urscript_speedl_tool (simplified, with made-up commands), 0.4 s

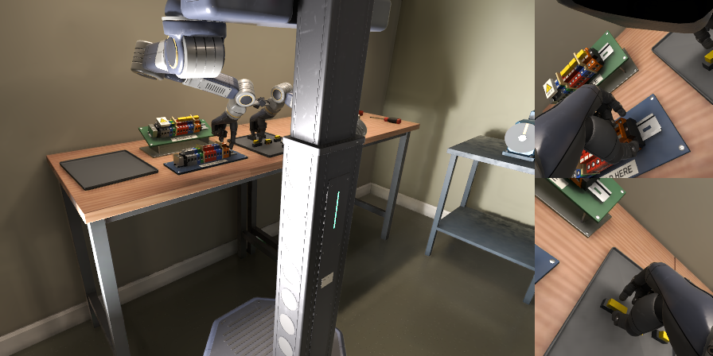R -31 376 1329, -2 100 2, -68 -3 73, 9, tips 15 30 124, 15 64 126, 6 43 74, -10 40 66, -21 39 60. L -145 358 1182, -6 100 0, 65 4 -76, 28, tips 15 -17 125, 15 -77 125, 6 -43 74, -10 -40 66, -21 -39 59. Base. Camera 1235, 1 39 92, 100 -3 0

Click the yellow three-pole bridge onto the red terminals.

right: speedl(in_tool([-0.002, 0.000, 0.012, 0.00, 0.00, 0.00]), a=5)
right: rq_move(255)
right: set_thumb([0.000, 0.008, 0.000])
right: set_index([0.003, -0.008, 0.000])
right: set_middle([0.000, 0.000, 0.000])
right: set_ring([0.000, 0.000, 0.000])
right: set_little([0.000, 0.000, 0.000])
left: speedl(in_tool([0.000, 0.000, 0.000, 0.00, 0.00, 0.00]), a=5)
left: rq_move(179)
left: set_thumb([0.000, 0.000, 0.000])
left: set_index([0.000, 0.000, 0.000])
left: set_middle([0.000, 0.000, 0.000])
left: set_ring([0.000, 0.000, 0.000])
left: set_little([0.000, 0.000, 0.000])
set_base([0.000, 0.000, 0.000])
